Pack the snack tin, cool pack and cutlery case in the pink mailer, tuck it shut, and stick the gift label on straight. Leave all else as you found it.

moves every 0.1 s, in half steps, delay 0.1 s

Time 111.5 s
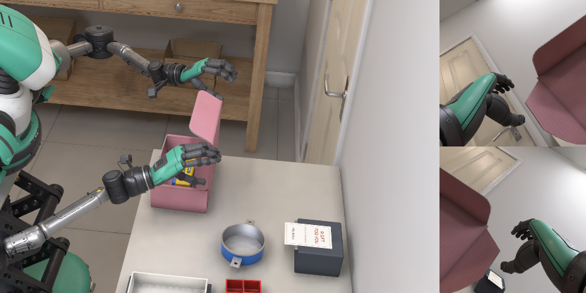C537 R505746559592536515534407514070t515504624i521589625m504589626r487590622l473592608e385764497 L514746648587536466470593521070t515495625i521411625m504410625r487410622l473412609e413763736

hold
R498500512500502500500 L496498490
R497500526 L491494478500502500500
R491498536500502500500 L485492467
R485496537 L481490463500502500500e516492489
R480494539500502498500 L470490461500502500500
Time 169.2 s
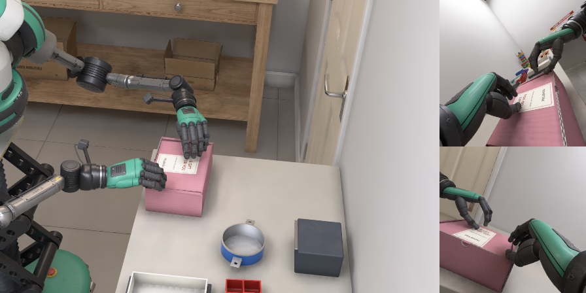C537 R473776579569567528571430492017t515532624i521564625m504564625r487564622l472567609e371749500 L493773605514577437483564575013t516468625i521439625m504439625r487438622l473436609e416770696

L512508443
Rt498481503 L500508444
Rt498480503 L496508456
L499508474t500506501
Rt498479502 L502508488t502506501
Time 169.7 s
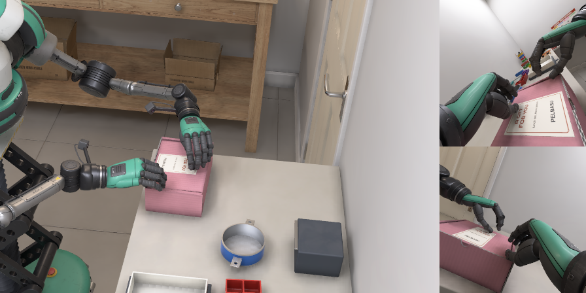C537 R473776579569567528571430492018t515532624i521564625m504564625r487564622l472567609e371749500 L494773594514577437483564575013t511467624i521439625m504439625r487438622l473436609e419770689

hold
Lt503506501
Rt498478502 Lt504506501
R502508500 L500502498t504505502
R502498500 L500490498t504505502
R502482500 L500468502
R500460498t497480501 L500444510t502502500e513478518
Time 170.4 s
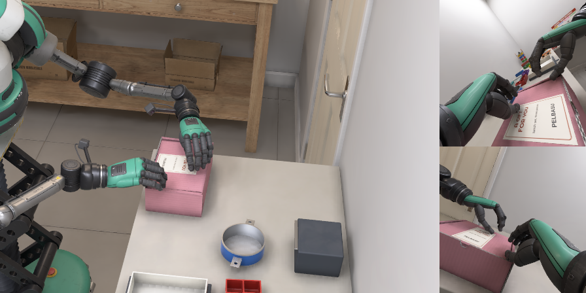C537 R473774579569567528571430492023t515527625i521564625m504564625r487564622l472567609e371748500 L494771593514577438483564575017t515471626i521439625m504439625r487438622l473436609e419769689

R499444482t498486500 L493432532t500497499
R500434456t500503499 L487434567t499496499
R501438436t502509499i500507500m500506500r500507500l500506500 L482440591t499502499i500495500m500495500r500494500l500495500
R503440424t502505499i500512500m500512500r500511500l500511500 L478446599t499509499i500489500m500489500r500491500l500490500
R505444420i500511500m500511500r500511500l501510500 L478450599t500514499i500486500m500486500r500486500l500488500
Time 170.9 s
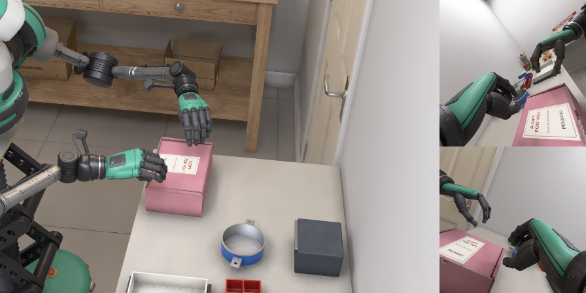C537 R473760569568567528571431492036t514517625i521568625m504568625r487568622l472570609e363735495 L491756608514577438483564575020t515471625i521436625m504436625r487435622l473433609e418765702

R505446418l500507500 L480450599t500510500l500490500
R503456430r500503500 L481456587
R502468450 L487468565m500498500e484486543
R501482472 L492482538e491488526
R502492488 L499492516
